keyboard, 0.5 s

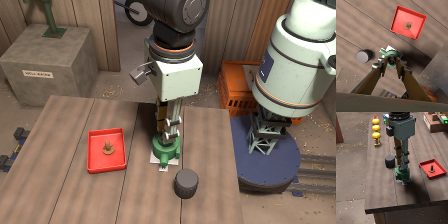R 23 523 433, 0 100 0, -35 0 94, 32. Camera 620, 4 73 69, 100 -5 0

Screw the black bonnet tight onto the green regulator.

> r10 z46
